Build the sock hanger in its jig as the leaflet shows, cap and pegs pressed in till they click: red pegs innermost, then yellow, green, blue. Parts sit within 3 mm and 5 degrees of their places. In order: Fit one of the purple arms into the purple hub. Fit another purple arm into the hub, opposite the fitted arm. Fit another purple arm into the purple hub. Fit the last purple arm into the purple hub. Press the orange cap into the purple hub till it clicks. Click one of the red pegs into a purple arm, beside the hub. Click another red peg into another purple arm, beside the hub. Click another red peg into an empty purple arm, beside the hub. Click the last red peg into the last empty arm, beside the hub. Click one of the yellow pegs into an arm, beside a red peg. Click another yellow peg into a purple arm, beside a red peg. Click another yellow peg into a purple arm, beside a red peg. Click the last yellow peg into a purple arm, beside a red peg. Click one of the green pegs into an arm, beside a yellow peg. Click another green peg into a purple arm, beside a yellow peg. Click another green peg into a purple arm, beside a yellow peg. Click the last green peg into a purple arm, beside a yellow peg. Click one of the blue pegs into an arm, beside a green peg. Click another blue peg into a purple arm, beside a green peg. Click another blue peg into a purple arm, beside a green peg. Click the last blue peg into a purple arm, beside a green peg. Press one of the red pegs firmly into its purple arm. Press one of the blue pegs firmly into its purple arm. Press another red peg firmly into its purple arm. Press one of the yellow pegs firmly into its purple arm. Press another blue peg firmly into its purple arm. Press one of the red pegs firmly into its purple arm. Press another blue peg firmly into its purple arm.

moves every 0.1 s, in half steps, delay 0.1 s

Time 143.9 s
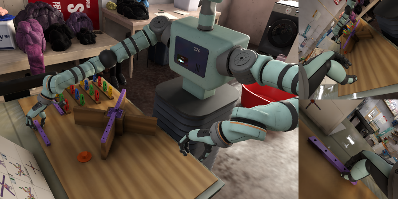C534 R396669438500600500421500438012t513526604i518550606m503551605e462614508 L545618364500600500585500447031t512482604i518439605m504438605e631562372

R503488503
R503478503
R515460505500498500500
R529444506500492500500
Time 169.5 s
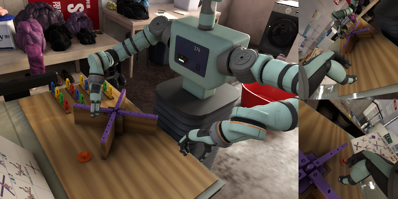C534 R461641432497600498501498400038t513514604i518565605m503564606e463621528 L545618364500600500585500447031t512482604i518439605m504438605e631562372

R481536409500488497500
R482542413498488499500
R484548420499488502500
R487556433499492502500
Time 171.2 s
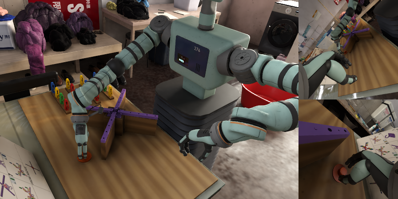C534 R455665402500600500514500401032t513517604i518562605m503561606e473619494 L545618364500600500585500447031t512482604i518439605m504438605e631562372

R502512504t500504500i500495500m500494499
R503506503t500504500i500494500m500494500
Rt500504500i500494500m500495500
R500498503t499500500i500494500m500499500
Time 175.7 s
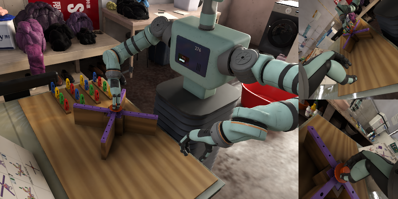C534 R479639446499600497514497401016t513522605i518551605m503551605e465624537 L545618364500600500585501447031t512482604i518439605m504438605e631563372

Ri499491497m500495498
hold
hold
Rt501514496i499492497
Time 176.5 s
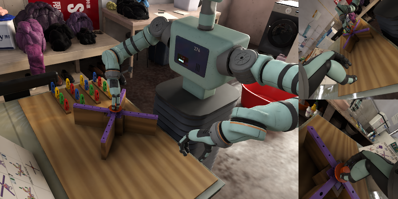C534 R479639446501600498514497401016t513523605i518552605m503551605e464623537 L545618364500600500585500447031t512482604i518439605m504438605e631562372

R502492501503500497500
R502494501503500497500
hold
hold
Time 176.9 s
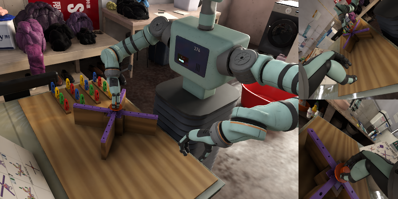C534 R479638446502600500514500401016t513523605i518552605m503551605e463621536 L545618364500600500585500447031t512482604i518439605m504438605e631562372

R500498503
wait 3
R499502502
R499506502
R499508502
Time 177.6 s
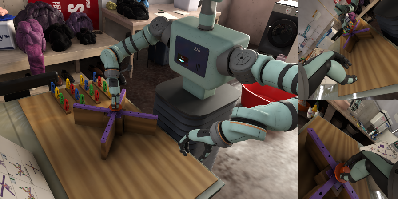C534 R479638446503600501514500401016t513523605i518552605m503551605e463621536 L545618364500600500585500447031t512482604i518439605m504438605e631562372

R500508503
R500508503
R500510503
R500508503
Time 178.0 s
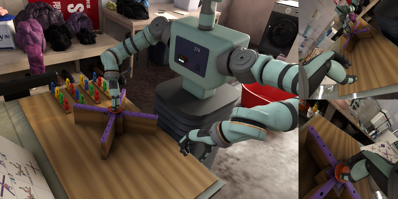C534 R479641446503600501514500401016t513523605i518552605m503551605e464623536 L545618364500600500585500447031t512482604i518439605m504438605e631562372

R500508503
R502508504
R502512504t499513497i499492498m501494498
R500512503501500498500t500513497i499491497
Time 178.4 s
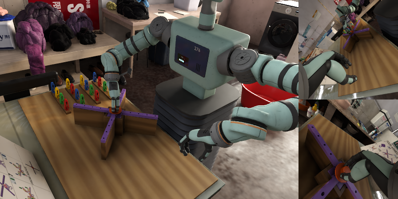C534 R479642446502600500514500401016t513523604i518552605m503551605e465624537 L545618364500600500585501447031t512482604i518439605m504438605e631562372

Rt501515496m501495498
hold
hold
R500508506t501508498i500495498m500497499
R500504506t500501500i500499500m500499500
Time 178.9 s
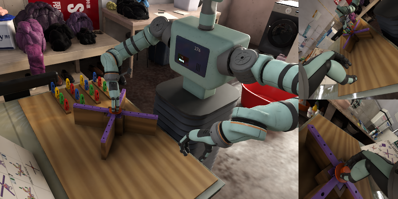C534 R479642446503600501514500401016t512523604i518552605m503551605e464623536 L545618364500600500585501447031t512482604i518439605m504438605e631562372

R500498503t500499500i500501500m500501500
R500492503t500498500i500501500m500502500
R502478504t500498500i500502500m500502500
R502468504t500497500i500502500m500502500e492488493
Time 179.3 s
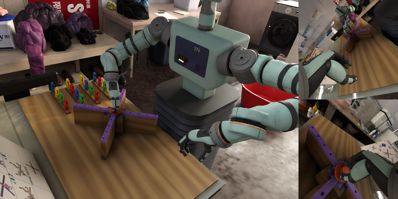C534 R479641446503600501514501401020t513521605i518554605m503553605e464623536 L545618364500600500585500447031t512482604i518439605m504438605e631562372

R500476503t500493500i500509500m500509500
Rt500496500i500508500m501509500
hold
hold
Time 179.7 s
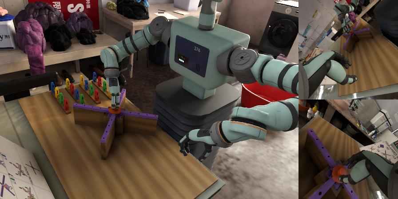C534 R479637446503600501514501401033t512516605i518562605m503561605e463621536 L545618364500600500585500447031t512482604i518439605m504438605e631562372

hold
R503488503e491472508 L502488504e498500499
R503472503e481436513 L502472504e501492498
R502458504499500502500e484418515 L503458503499500502500e503484500
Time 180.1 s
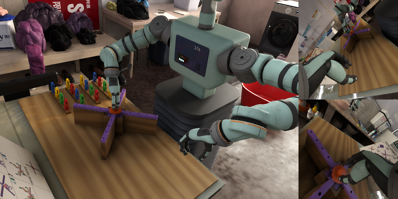C534 R479636446503600501514501401034t512516605i518563605m503563605e462618536 L545616364500600500585501447031t512482604i518439605m504438605e632562372

R502450504e487412512 L503450503e501482498
R500446503e489414509 L502446504e500480497
R499450502e495424506 L500450503e498480499
R499456502e500436506 L499456502e497480497
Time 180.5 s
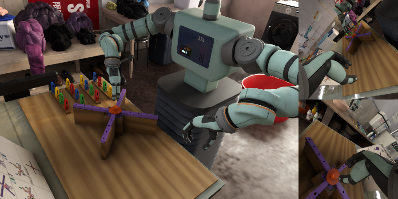C534 R479625446502600501514500401034t512516605i518563605m503563605e458599539 L545605365499600500585501447031t512482604i518439605m504438605e633557372

R499460502e503440505 L499458502e497480497
R500456503e500436506 L500456503e497478500
R502456504e502440504 L502458501e497478500
R500460503e500440503 L500460503e496480499
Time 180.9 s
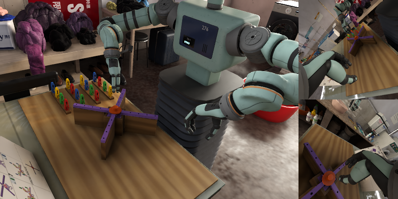C534 R479615446502600501514500401034t512516605i518563605m503563605e458584540 L545596364499600500585501447031t512482604i518439605m504438605e633551372

R500464503e500440503 L500464503e496482499
R502474501e503450503 L500474503e496486499
R500488500500500497500e500468503 L500488503e496500499
L500496503501500498500
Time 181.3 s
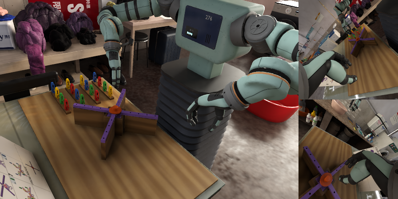C534 R479609446503600501514500401034t512516605i518563605m503563605e459571540 L545589364499600500585501447031t512482604i518439605m504438605e632547372

R500500503500500500500
R500494503
hold
hold
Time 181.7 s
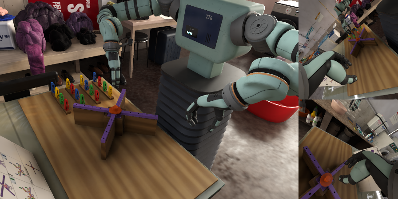C534 R479609446503600501514500401034t512516605i518563605m503563605e458570541 L545590364500600501585501447031t512482604i518439605m504438605e632548372

Rt500498501i499503501m500497499
Rt500490501i498511501m500486491
Rt500481500i496520500m501475475
Rt501478498i496521498m502479466
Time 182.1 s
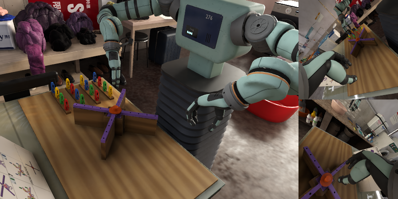C534 R479609446503600501514500401039t512510606i517570607m503553599e458570541 L545590364500600501585501447031t512482604i518439605m504438605e632548372

Rt501483498i497514497m501489470
Rm501498486
Rt500496499m500498494
Rm500500496
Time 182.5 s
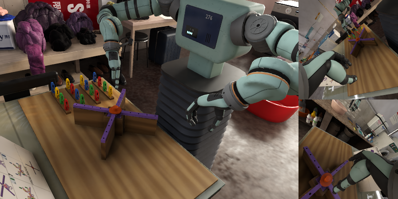C534 R479609446503600501514500401059t513490604i513586605m505537566e458570541 L545590364500600501585501447031t512482604i518439605m504438605e632548372

Ri500503499
R499496504t500502501i500498501
R491492516500510500500t500507501i500491500
R483490535499520502500t500512501i500488501
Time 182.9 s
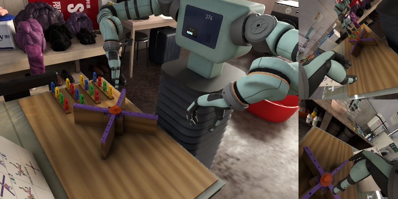C534 R479609447503600501513500401058t513490604i513586605m505537563e458570541 L545590364500600501585501447031t512482604i518439605m504438605e632548372

R467504559499532502500t500512501i500489500
R456522576500544500500i500488500
R454534581502548501500t500505499i500489500
R453540581500548503500t500503498i500489500
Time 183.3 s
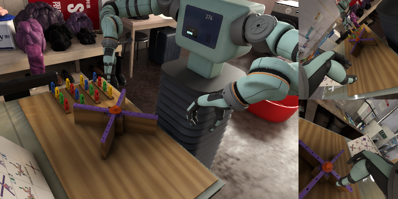C534 R471612460503600499485500401036t513504606i513569606m505537562e460568554 L545590364500600501585501447031t512482604i518439605m504438605e632548372

R453546579500546503500t500507499i500495500
R456550576502544501500t500510500i500495500
R457554574502544501500t500511500i500496500
R459558573502544501500t500501500i500497500
